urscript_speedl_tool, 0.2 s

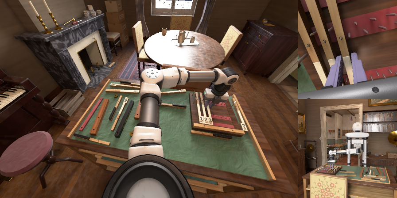R 364 523 419, -1 100 1, 98 1 -18, 17. Base. Head -1 47. Camera 581, 0 74 68, 100 0 0

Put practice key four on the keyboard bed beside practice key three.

speedl(in_tool([0.000, 0.000, -0.056, 0.00, 0.00, 0.00]), a=5)
rq_move(191)
set_base([0.000, 0.000, 0.00])
set_head([0.00, 0.00])
